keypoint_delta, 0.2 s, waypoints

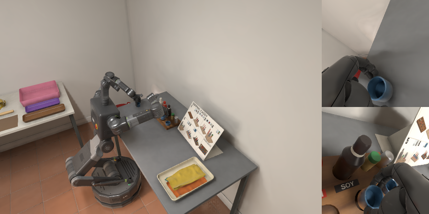R -8 1215 1556, 0 100 0, 94 0 -34, 40, tips 15 18 124, 24 72 125, 6 74 125, -10 43 56, -22 41 51. L -275 1249 1816, 1 100 -1, -26 -1 -97, 64, tips 15 -7 124, 23 -86 126, 6 -87 125, -10 -41 66, -21 -40 59. Base. Camera 1281, -1 58 81, 100 2 0

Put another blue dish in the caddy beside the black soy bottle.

R501502500514499495486499505t502519496i499491498m500490497r500499500l501499501 L500500500501500504499500496t500500500i500499500m500500500r500500500l500500500 B500500500
